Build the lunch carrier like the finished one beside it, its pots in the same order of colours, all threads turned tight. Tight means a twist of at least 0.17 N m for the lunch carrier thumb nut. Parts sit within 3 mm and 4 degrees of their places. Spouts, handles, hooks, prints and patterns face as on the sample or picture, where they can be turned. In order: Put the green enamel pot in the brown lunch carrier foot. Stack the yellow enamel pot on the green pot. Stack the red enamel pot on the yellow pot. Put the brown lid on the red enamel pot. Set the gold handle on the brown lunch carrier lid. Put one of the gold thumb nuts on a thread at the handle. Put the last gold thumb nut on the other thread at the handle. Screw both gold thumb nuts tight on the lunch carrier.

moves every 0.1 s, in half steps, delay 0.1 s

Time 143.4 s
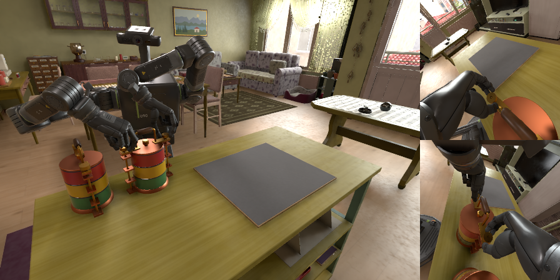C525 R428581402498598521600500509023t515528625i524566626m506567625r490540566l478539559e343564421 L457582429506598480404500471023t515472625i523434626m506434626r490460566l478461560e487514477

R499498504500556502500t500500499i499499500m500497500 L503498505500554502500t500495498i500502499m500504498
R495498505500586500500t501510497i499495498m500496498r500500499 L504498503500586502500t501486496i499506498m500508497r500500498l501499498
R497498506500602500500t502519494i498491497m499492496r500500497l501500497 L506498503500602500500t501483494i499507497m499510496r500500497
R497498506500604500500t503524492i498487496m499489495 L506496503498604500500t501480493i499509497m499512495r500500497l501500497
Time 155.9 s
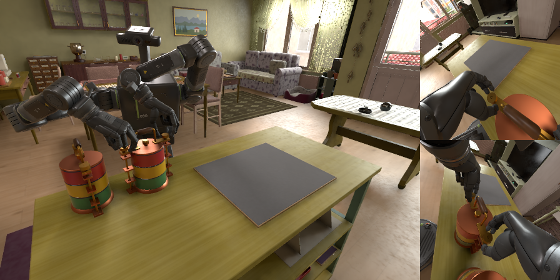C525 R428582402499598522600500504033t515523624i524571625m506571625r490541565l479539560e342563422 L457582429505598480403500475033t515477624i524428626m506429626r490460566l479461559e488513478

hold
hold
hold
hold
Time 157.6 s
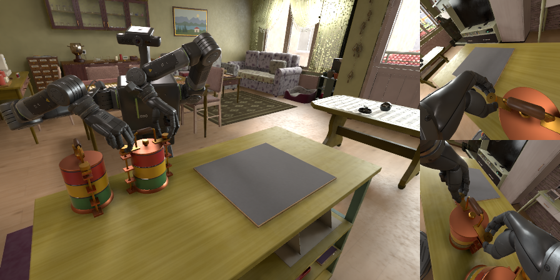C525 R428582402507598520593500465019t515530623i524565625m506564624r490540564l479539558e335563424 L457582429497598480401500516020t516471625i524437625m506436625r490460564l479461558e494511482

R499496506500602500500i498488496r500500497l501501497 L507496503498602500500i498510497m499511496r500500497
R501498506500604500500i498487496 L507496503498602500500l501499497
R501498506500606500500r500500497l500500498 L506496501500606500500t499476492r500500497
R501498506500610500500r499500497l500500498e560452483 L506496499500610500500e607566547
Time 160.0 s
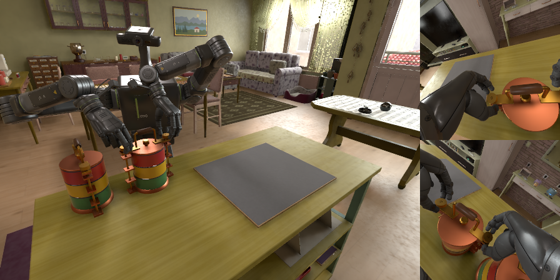C525 R428582402511598518584501445033t514523624i524571625m507571625r490540564l479539557e330559427 L458582429492598480407500536034t515478624i524429625m506429625r491460562l478461556e506513486

R506496501498404498500l500500502 L496498501502404500500r499500502
R504498503498420500500r500500501e557508478 L498498502500420500500r499500502l500500502e434506471
R503498505498448500500 L499498504500450500500r500500502
R501496504498476500500 L499496504500478500500r500500502l501500501
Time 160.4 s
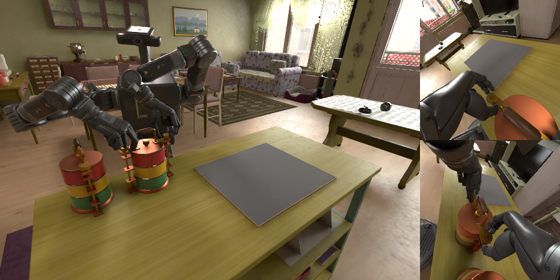C525 R428582402499598521600500505033t514523624i524571625m507571625r490540566l478539560e340563422 L458582428505598480404500474034t515478624i524429625m506429625r490460564l478461558e489513479

L501498504l501500501
Lr500500501
hold
hold
R502498502500502500500i500499500 L500498502498504500500m500501500
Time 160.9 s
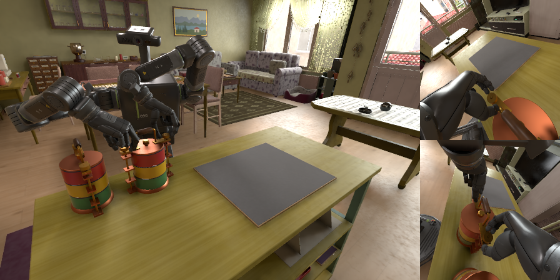C525 R428582402498598521599500510033t514523624i524571625m507571625r490540566l478539560e342563421 L457582429506598481405500469034t515478624i524429625m506429625r490460566l479461560e487513478

R502498502500506500500t501506500i500494500m500494500 L500498502498508500500t500494500i500506500m500506500
R502498502500514500500t501508500i500495500m500492500 L502496502500512500500t500492500i500508500m500507500
R500498502500524500500t501506499i499497499m500498499r500500499l500500499 L503498505500522500500t500494499i500502499m500502499r500500499l500500499e508490512
R497496504500554502500t500499500i500498500m500499500r500499500l501500500 L503498505500554500500t500500501i500501500m501500500r500500501l500501500
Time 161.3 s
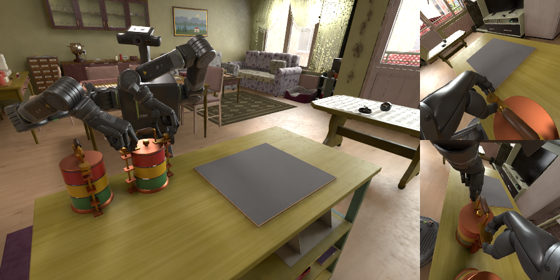C525 R428582402500598521600499503023t515528624i524566625m507566625r490540566l478539560e341563422 L457582429505598480403500476023t515472624i524435625m506434625r490460566l479461560e488513478

R497496504500586502500i499500500 L503498505500586500500t500501500i500502500
R497496506500600500500t500507498i499496499m499495499r500500499l500500499e444472528 L503496505500602500500t500491498i500505500m500505499r500500499l500500499
R497498506500604500500t501517496i499492498m499492497r500500497l500500497 L504498503500604500500t501482495i499508498m499509497r500500497l501500497e594506542
R497498506500604500500t502522493i499488497m499489496 L504498501500602500500t501479493i498510497m499510496
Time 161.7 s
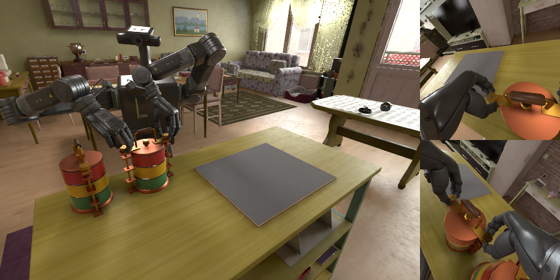C525 R428582402510598518585501448021t515529623i523566625m506565625r490540565l479539559e332560426 L457582429493598481406500535021t516471624i524435625m506435625r490460565l479461559e499511484

R499498504500602498500r500500497l501501497 L504498501500600502500t501481494r500500497l501499497
R501498504500606498500t502520493i498487496m500488495r500500497 L504498501500604502500t501481493r500500497e608550545
R501498504500610500500m500489496l501501498 L502498500500608500500i499510497r500500497l500500498
R501496504500602500500i498489496r500500497l500500498 L500496500498588500500t501480493i499511496m500510496r500500497l500500498
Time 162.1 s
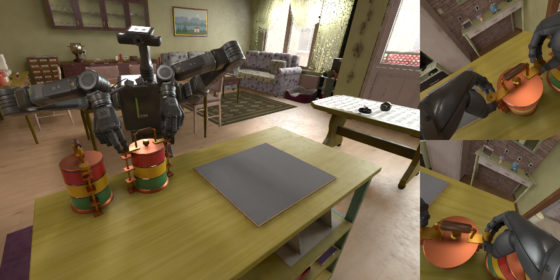C525 R428582403520598506527500404018t515531624i524564625m506564624r490540561l479540555e332553427 L457582429482598491454499589019t516469624i523436625m506436624r490460562l479460555e520518493

R501498504500586500500l500500498 L500496500498554502500r500500497l500500498
R500496502500556500500 L498496500498524500500
R498496502500526502500i498490497m500490496r500501498l500501498 L498496502r500499498l500499498
hold
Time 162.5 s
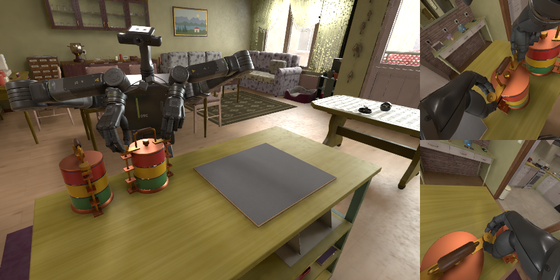C525 R428582403521598495477500403018t515530624i524564625m506563625r490540559l479540553e345546423 L457582429480598497487500599019t516470624i524436625m506436624r490460559l479460553e531526497

Rt502518494i498491498m500492497r500501498l500501498
Rt503521493i498490497m499491496r500501499l500501499 Lr499499499l500499499
Rt503522492i498489496
Rm500490496r500502499
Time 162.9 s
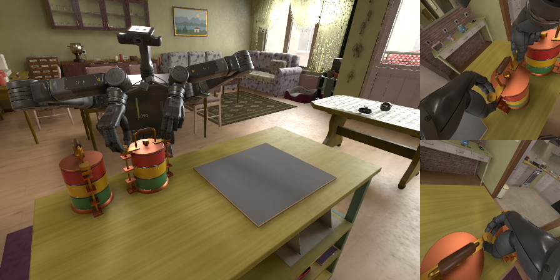C525 R428582403520598495475500403018t515530624i524564625m506563625r490541557l478542551e346546423 L457582429480598497486500599019t516469624i524436625m506436624r490459557l478459551e531526497

L497496504r500499499
L495494503
hold
Rt501515496i499492498m500494498
Rt501514496
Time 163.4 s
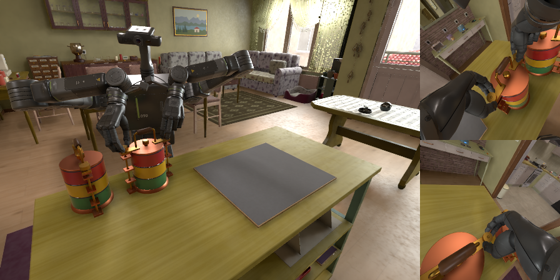C525 R428582403520598495475500403019t515530624i524564625m507564625r490543556l478542551e346546423 L457582429480598497486500599019t515470624i524436625m506436624r490458556l478458551e531526497

hold
R500498502t501511497i499494498m499495498 Lt501485495i499508498m500507498r500499500
R500498502500496500500t500504499i499498499m500498499 L500496502500498500500t500495498i500503499m500502499
R502498502500492500500t500499500i500501500m500501500e495494503 L500496502500494500500t500501500i500499500m500499500r500501500
R502498500500486500500t500499500i500501500 L500496502500486500500t500501500i500499500r500501500e490486500
R500498500500476500500t500498500i500502500m500502500 L502496502500478500500t500501500i500498500m500498500
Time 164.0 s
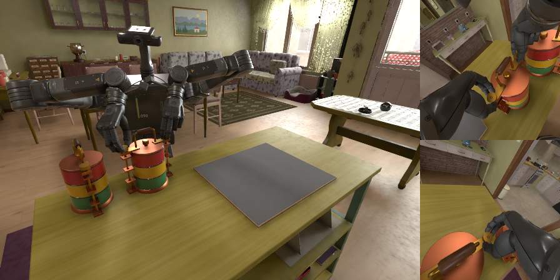C525 R428582403520598496478500403021t515529624i524565625m506564625r490543556l478542551e346546423 L457582429480598497484500599021t515471624i524436625m506435625r490458556l478458551e530526497

R500498500500446498500t500498500i500503500m500503500 L501496504500464500500t500501500i500497500m500498500
R500500498500414498500t500495500i500505500m500506500r500499501l500499501 L499500504500448500500t501505500i500495500m500496500r500500501l500501501
R498498498500398500500m500506500r500497503l500500503 L495500503500426500500t500505500r500502503l501502503e428452470
R496498497498396500500m500503500r500498506l501498505 L495498503502408500500m500497500r500501506l501502505
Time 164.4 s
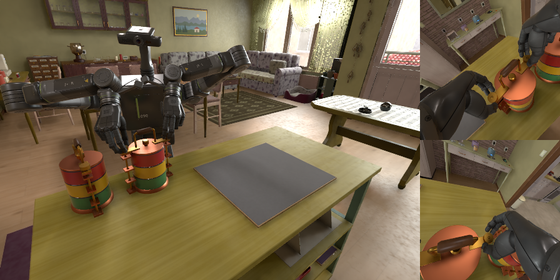C525 R428582403520598504514501401028t515526624i524569625m506568625r490542556l478542551e337550425 L457582429481598492461500592027t515474624i524432625m506432625r490458557l478459551e525521495

R500496498500396498500r500499504l500499503 L495498505500398500500l500500504e392452457
R502498498500396498500r500500503l501498503 L497498504500398498500r500500503l500500502
R504496499500396498500r500500502l501499503 L498498502500398498500r500500502l500500502
R506498499498396498500l501499503e539524479 L498500502500396500500i500499500r500500502e402494457
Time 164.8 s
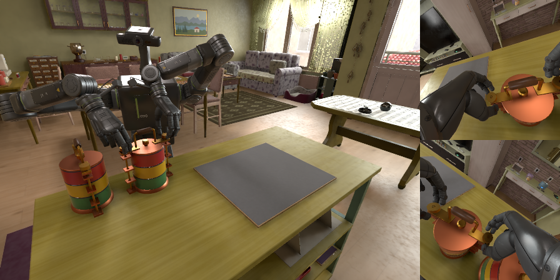C525 R428582402513598517576501436033t515523624i524571625m506572625r490540561l478540556e330558427 L457582429490598481412500547033t515477624i524430625m506429625r490460562l478460556e505511487

R506498499498404500500r500500502 L497500504500404500500r500500502l500500502
R506498503498416500500r500500502l500500502 L497498504500416500500r500500502e442518463
R503498505500438500500r500500502 L500498502500440500500r500500502l501500502e474532463
R504496503500466500500 L502498502500470500500
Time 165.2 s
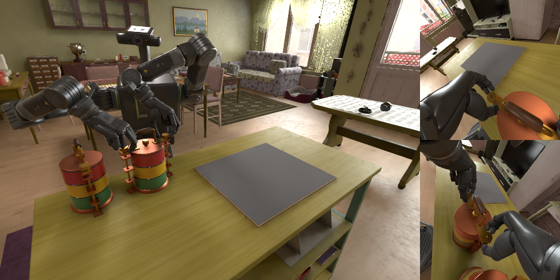C525 R428582402500598521600500497033t515523624i524571625m506571625r491540564l479539559e339562422 L456582429504598480402500481034t515478624i524429625m506429625r490460565l478461558e488512479

R502496502
Rr500500501
hold
R500498502
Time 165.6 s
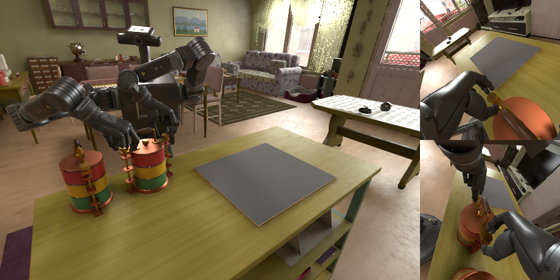C525 R428582402497598521599500513033t515523624i524571625m506571625r491540566l479539560e343562421 L456582429507598480405500468034t515478624i524429625m506429625r490460566l479461560e487515476

hold
L504500501
R500500502 L504500501
hold
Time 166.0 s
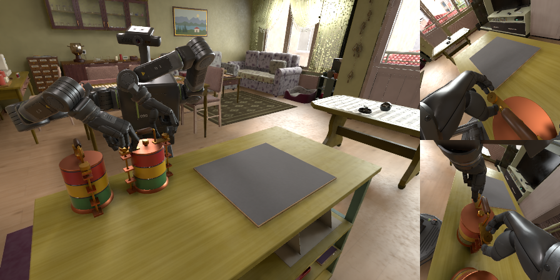C525 R428582402497598521599500512033t515523624i524571625m506571625r491540566l479539560e343562421 L456582429507598480405500468034t515478624i524429625m506429625r490460566l479461560e487515476

hold
L502498502
hold
Ri500499500m500499500
R501496504500502500500t500506500i500494500m500493500 Lt500494500i500506500m501506500
R501496504500506500500t500508500i500492500m500492500 L501498504500504500500t500490500i500511500m501510500e499494506
R501496504498512500500t500507499i499497499m500497499r500500499l500500499 L501498504500510500500t500496500i499501500m500501500r500500499l500500499e493484513
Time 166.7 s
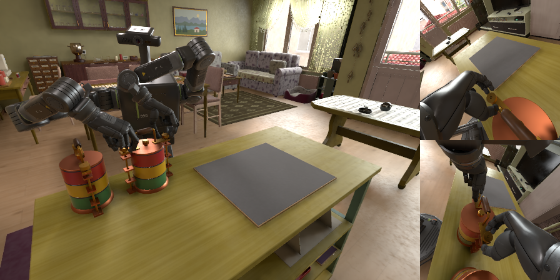C525 R428582402498598521599500512030t515524624i524569625m506569625r491540566l479539560e343563421 L457582429507598480405500468031t515476624i524430625m506430625r490460566l479461560e487515476

R499496504498518500500t501513496i499494498m500495497r500500497l500500497 L501496504500518500500t501489497i499504499m499504498r500500497l500500498e497482516
R498496502500544500500t502521493i498491497m499491496l501500497 L501496504500544500500t502480493i498507497m499508496l500500497
R497496504500578500500i498490497m499490496r500500497 L506498503500578502500t502479493i499510497m500510496r500500497
R499496506500598500500i498488497m499489496r500500497l501501497e440474529 L507496503500600502500t501480493i499510497m500510496r500500497l501500498
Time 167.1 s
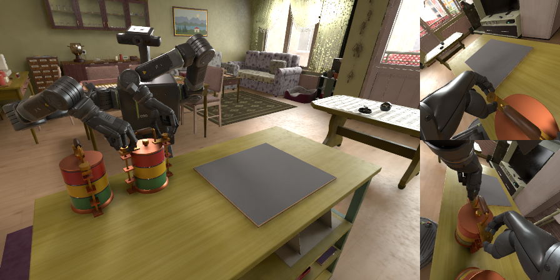C525 R428582402501598521600500495020t515531623i524566625m506566624r491540564l479539557e339562423 L456582429504598480401500484020t516470623i523435625m506435624r490460564l479461558e488512479

R499496506500602500500t503519494 L507496503498602500500r500500497l501499498
R499496506500600500500r499500497l500500498 L506496503498600500500t501479493r500500497l501499498
R499496506500602500500r499500497l500500498 L506496501500600500500m500509497r500500497l500500498
R499496506500604500500 L506496501500604502500l500500498
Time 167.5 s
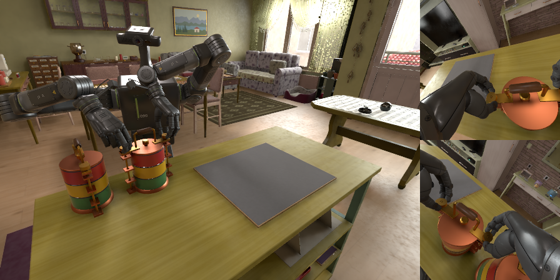C525 R427582402514598515574500432019t515531623i524565625m505564624r490540560l479540555e329557428 L457582429489598482414500552019t516469623i524436625m506436624r490460560l479460555e507513487

R501498506500608500500r500501498l500501498e549454487 L504496499500608502500r500499497l500500498e610562545
R501496506500608500500 L504496499498600502500
R501496504500594500500t502520493m501492497r500501498 L504496499498568500500t500480493l500499498
R501496504500570500500r500501499l500501499 L502496500498534500500
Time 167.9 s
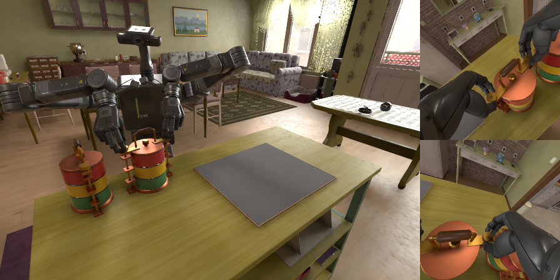C525 R428582403521598502508500400019t515531624i524565625m505564624r490540558l479540552e337548426 L457582429480598495471500596019t516469624i524436625m506435625r491459557l479460552e528524495

R500496502500538500500 L500496500500512502500i498510497m499510496r499499499
R500496502500514500500
Rt503518494i499490497m499493498r500501499l500501499
Lr500498499l500499500
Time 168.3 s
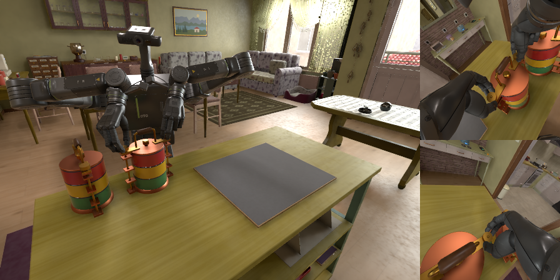C525 R428582403520598495476500403019t514531624i524565625m507564624r490541557l478541551e346545424 L457582429479598497487500599019t516469624i524436625m506435625r490458556l478459551e532528497

Rt502514495i499492497m500495498r499501499
Rt503516494i498491497m500494497r499501500
Rt502511497i499494498m500496498r500501500 Lt500487496i499507498m500507498
R500496502500496500500t500503500i500499500m500499500r501500500 L502496502500496500500t500497499i500502499m500502499r500501500
R500496500500492500500t499500500i500501500m500501500 L502498502500492500500t500501500i500499500m500499500
R502498500500486500500t500499500i500502500m500501500 L502498502500486498500t500501500i500498500m500498500
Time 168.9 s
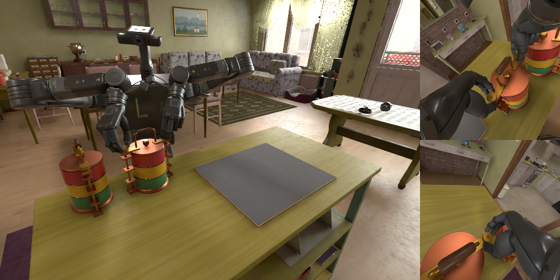C525 R428582403520598495476500403020t514529624i524565625m506564625r490543556l478542551e346545424 L457582429479598497485500599020t516470624i524435625m506435625r490457556l478458551e532528497

R502498500500470500500t500499500i500502500m500502500e474504507 L502498502500476500500t500501500i500498500m500498500
R500498500500438500500t500499499i500503500m500503500 L502498502500462500500t500502500i500498500m500498500e467468490
R498498500500410500500t500495500i500504500m500505500r500499502l500499502 L499498504500444500500t500503500i500497500m500497500
R496498497500398500500r500498506 L495498503500422500500i500498500m500498500
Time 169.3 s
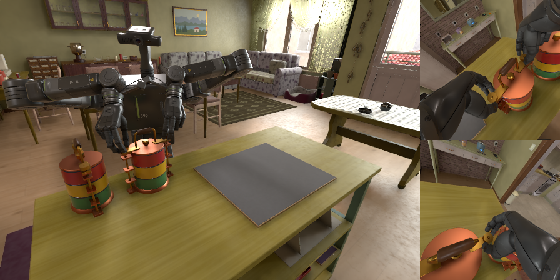C525 R428582402520598500500500400025t514527624i524568625m506567625r491542556l478542551e340546425 L458582429480598494469500595025t516473624i524433625m506433625r490458556l478458551e528524495

R498498498500396498500r499499505l501498505 L495498503500406500500t500503500r500500501l500501501e405452456
R501498496500396498500t501499500i499501500r499499503l501497504 L495498503500398498500i500499500m500499500r500501502
R502498498500396498500r500500502l501499505 L497498504500396498500r500502506l500502503e391468453
R504496499500396498500r500500502l500499504 L497498504500398500500m501499500r500501504l501502506
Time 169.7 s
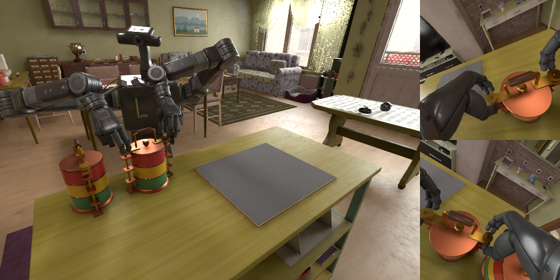C525 R428582402515598514566501425033t514523624i524571625m506571625r490541561l479540555e329555428 L457582429487598483419500559030t516476624i524431625m506430625r490458557l478459552e511515488

R506498499498396498500r500500502l500500503e548542472 L497498504500398500500t499501500i500499500l501501504
R506498501498404500500r500500502 L498498502502406500500r500500502e417500466
R506500503498420500500r500500502 L498498502500420500500l500500502
R503496505498446500500r500500502 L500496502500446500500r500500502
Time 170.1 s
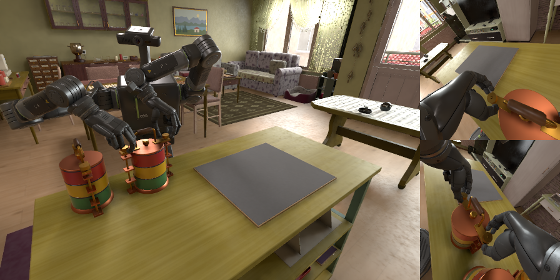C525 R428582402503598521599500487033t515523624i523571625m506571625r490540564l478539559e337563423 L457582429502598480400500492033t515477624i524429625m507430625r490459561l479460556e492513480

R501498504500474500500 L499498504500476500500r500500502
R501496504 Lr500500502l500500502
Lr500500502
Lr500500502l501500501
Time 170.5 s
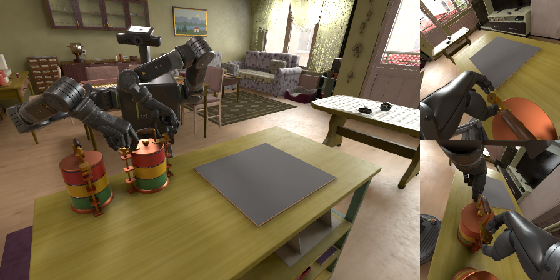C525 R428582402498598521599500512033t515523624i523571625m506571625r490540566l479539559e343564421 L457582429507598481405500468033t515477624i524429625m507430625r490459564l478461559e487514477

hold
Rt500499500 Li500499500
R502498500500502500500t500505500i500495500m500495500 L502500502500502500500t500495500i500505500m500505500
R500498502500506500500t500510500i500490500m500490500 L502500502500504500500t500490500i500510500m500510500
R500498502500510500500t500503500i500499500m500499500 L502498502500510500500t501497500i500501500m500501500
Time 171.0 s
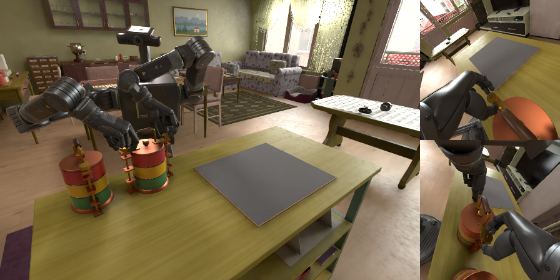C525 R428582402498598521599500511028t515525624i524569625m506568625r490540566l479539559e343564421 L457582429507598481405500469028t515475624i524432625m507432625r490459566l479461560e487514477

R500498502498516500500t501510498i499496499m500496499r500500498l500500498 L502496502500516502500t501490497i499503499m499504498r500500498l500500498e499484514
R499498504500542502500t502518494i499492497m500492496r500500497l501500497 L503498505500542502500t502481494i499506498m499508496r500500497
R497498504500576502500t502521493i499489497m500490496r500500497 L505498505498576500500t502479493i499509497m499510496l500500497
R497498506500596500500t502517495m500492497r500500497l501501497 L505496505498598500500t501480493i499509497m500510496r500500497
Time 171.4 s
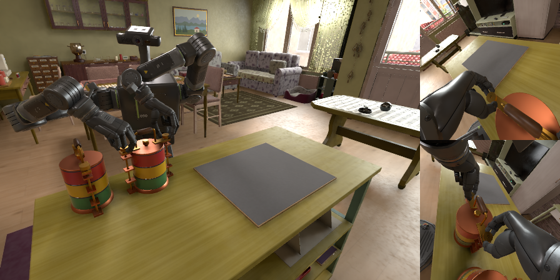C525 R428582402502598521599501488019t515531623i524566625m506565624r490540563l479539557e339563422 L457582429502598480400500491020t516470623i524435624m506435624r490459564l479460558e488511480

R499496506498604500500t502517494i498489497m500491497r500500497 L506496503500604500500i499509498m500510497r500500497l501499498
R499496506500604500500t502520494i498488497m500490497r500500497l500500498 L506496503500602500500t500480493l501499498
R499496506500604498500t502520493i498489497r500500497l500500498e497462507 L506496501500602500500r500500497l500499498
R499498506500604498500l500500498 L504498501500604502500i498509497l500500498
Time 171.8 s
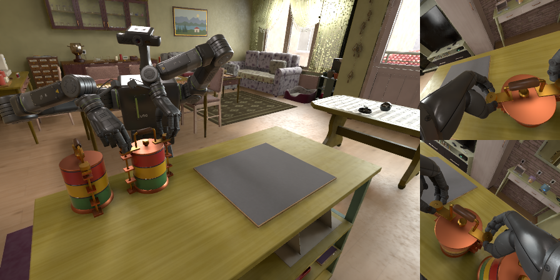C525 R428582402515598514567500426018t515531624i524565625m506564625r490540560l479540554e330559427 L457582429488598484419500559019t516469623i524435625m506436625r490459560l479460555e507512487

R501498506500608500500r500501498l500501498 L504498501500608502500r500499497l500500498e609560547
R501498506500606500500 L502498500498604502500
R501496504500594500500e579458480 L502496500498582502500t500480493l500499498
R499496504500570500500r499501499l500501499 L500496500500556502500r499499498
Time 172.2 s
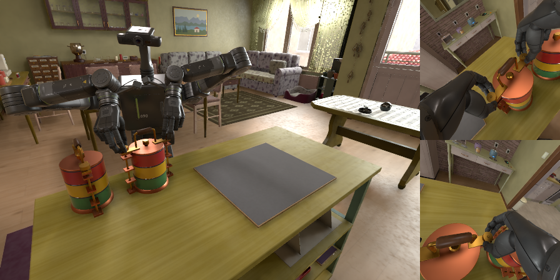C525 R428582403521598500499500400018t515531624i524565625m506564625r490541558l479541552e338551425 L457582429480598496479500598019t516469623i523435625m506436625r491459557l479459553e528523496

R500496502500538500500 L500496502500528500500
hold
Rr500501499
Lt499481493i499510497r500499500l500500499
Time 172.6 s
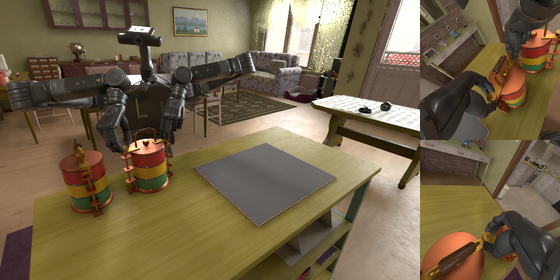C525 R428582403521598494476500403018t515531624i524565625m506564625r490542557l478541551e346547423 L457582429480598499498500600019t516469623i523435625m506435625r490458556l478459551e533529498

Rt503519493i499491497m499492496 Lt499483494i499509497
Rt501509498i499496499m500496499 L500498502500498502500t499492498i499504499m500504498
R500498500500496500500t500499500i500501500m501500500r500499500 L502498500500494500500t501500500i499500500m500499500r500501500l500500501
R500498500500488500500m500501500 L502498500502488500500t500501500i500499500
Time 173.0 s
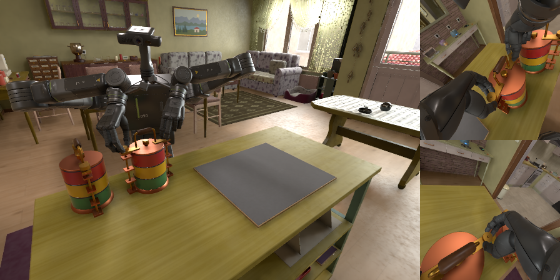C525 R428582403520598495476500403020t515530624i524565625m506564625r490542556l478541551e346547423 L457582429479598499497501600020t515470624i523435625m505435625r490457556l478459551e533529498

R502498500502480500500t500499500i500502500m500502500 L502498500502482500500t500501500i500498500m500498500
R502498498502454500500t500499500i500502500m500503500 L502498502500460500500t500501500i500498500m500498500e471468493
R500498498500422500500t500497500i500504500m500504500 L501498504500434500500t500503500i500496500m500496500
R498498498500400500500t500495500m500505500r500499502l500500503e423536522 L497498504500412500500t500503499i500497500
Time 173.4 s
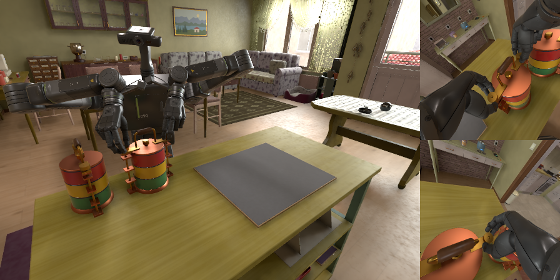C525 R429582402520598501500501400025t515527624i524568625m506567625r490541556l478541551e342549424 L458582429480598495475500597025t516473624i523432625m506432625r490458556l478458552e530526497

R496498497500394500500t500494500r500499506l500499503 L493498503500400498500i500499500
R498496498500392498500t500497500m500502500r500500505l501498506 L493498503500394498500t500502500r500501502l500500501e387444452
R502498498500394498500r500500503 L495498503500394498500t500502501i500500501r500501506l501502505
R504498499500394498500r500500502l500500503 L497498504500394500500i500499500m501499500
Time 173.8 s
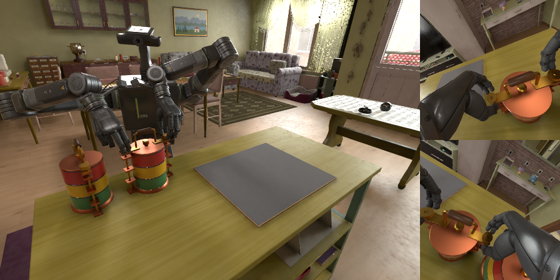C525 R428582402514598515568501426033t515522624i524571625m506571625r490541562l479540556e330556427 L457582429488598483419500558031t516476623i523430625m506430625r490459557l478459552e512514489

R506498499500394498500r500500502l500500502 L497500504500394500500i500499500l500501502e401494455
R506498499498398498500r500500502 L497500504500398500500t499501500r500500502l500500502
R506496501498412498500r500500502 L498498502500414500500r500500502
R505496505498434500500r500500502l500500501 L498498502500438500500r500500502
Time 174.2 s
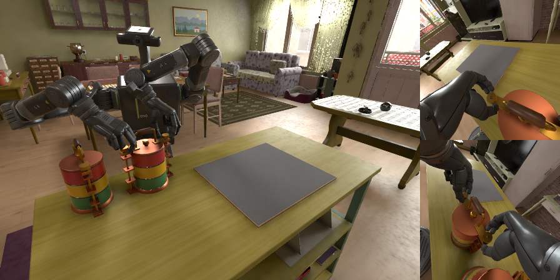C525 R428582401502598521599500489033t515522624i524571625m506571625r490540564l479539559e336562423 L457582429502598479401500489033t515477624i523429625m506429625r490459563l478460557e492512481

R503496505500464500500 L501498504500466500500r500500502l501500502e483516481
R501498504 L501498504r500500502
hold
L500496502500502500500
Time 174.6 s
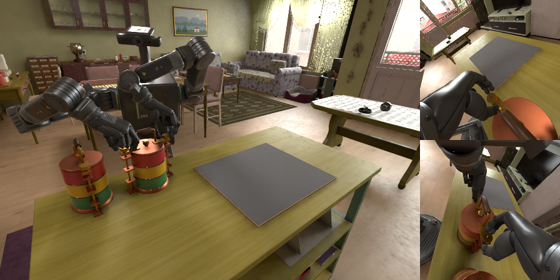C525 R428582402498598521599500512033t515522624i524571625m506571625r490540566l478540560e344564421 L457582429507598480405500468033t515477624i523429625m507429625r490460565l479460559e487514477

hold
Rt500501500i500499500m500499500 Lt500499500i500501500m500501500
R502498502498504500500t500507500i500493500m500493500 L502498502500502500500t500494500i500506500m500507500
R500498502498506500500t500506500i500495500m500495500 L501498504500506500500t500495500i500505500m500505500
R500496502500512500500t501508499i499497499m500497499r500500499l501500499 L501498504500512500500t501493499i500503499m500503499r500500499e499490508
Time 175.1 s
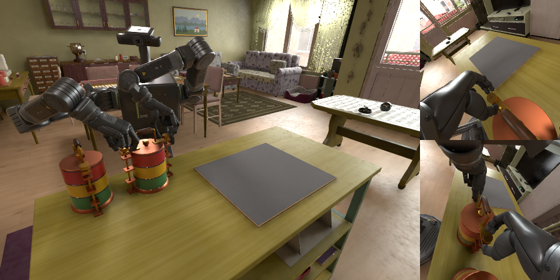C525 R428582402498598521599500511030t515524624i524569625m506569625r490540566l478540560e343564421 L457582429507598480405500469030t515476624i523431625m507431625r490459566l479460559e487514477

R499496504500518500500t501514496i499494498m500494498r500500497l501500497 L501498504500520500500t500499500i500502500m500503500r500500501e497480518
R497498504500548502500t502522493i498489497m499490496 L502498502500548500500t500502500i500504500m500504500
R497498506500582502500t502520493r500500497e440480525 L503498505500582500500t500499500i500499500m499500500r500500501
R497496506500600500500t503520493i498488496m500490496r500500497l500500498 L505498505500600502500t501490498i499503499m500504498r500500498l500500499
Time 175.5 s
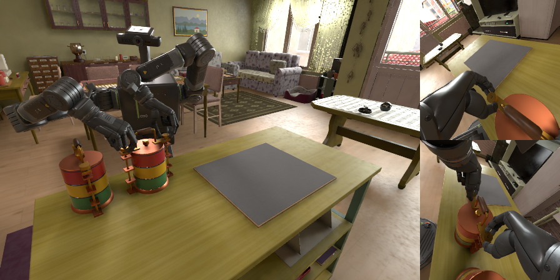C525 R428582402501598521600500493019t515531623i524566625m506565624r490540563l479540557e339563422 L457582429503598480401501486023t515473624i524435625m506435625r490460566l479460559e488511480

R497496506500602498500t503517494i499488497m500492497l500500498 L504498503500602502500t502481494i499507497m500507496r500500497l500500497
R499498506500602498500t503519494i499487497m500490497r500500497l501501498 L504498501500600502500t502479493i499510497m500509496r500500497
R499498506500600500500l501501498 L504498501498598500500t501481493i499510497r500500497l501500498
R499498506500602500500t503520493i498488496r500501497l500501498e527456495 L504496501498600500500t501480493i498511497m499510496r500500497l501499498
